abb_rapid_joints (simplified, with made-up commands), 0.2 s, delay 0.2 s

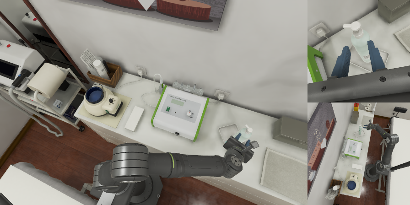R joints 65 31 86 70 39 86, 418 -548 261, 78 -29 -55, -35 -94 0, 36. Camera 77 -305 1114, 39 24 -89, 38 -92 -9
MoveAbsJ [65.2,31.5,86.4,70.0,38.7,86.2], v10, fine, tool0;
g_MoveTo 36.3;

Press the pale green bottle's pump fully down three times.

MoveAbsJ [64.0,30.9,83.1,65.5,39.3,92.6], v100, fine, tool0;
g_MoveTo 0.3;
